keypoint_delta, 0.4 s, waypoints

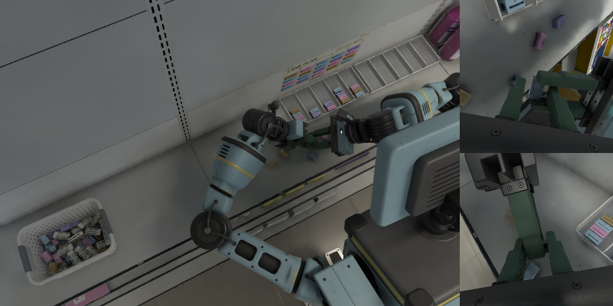R 254 1059 415, -76 65 4, 6 0 100, 28. L 247 1065 414, 76 65 -2, 65 -76 -4, 31. Base. Camera 2136, 1 94 34, 100 -1 0

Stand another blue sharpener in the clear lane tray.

R499499500502501505502502495 L468471501498502497498502500 B500500500
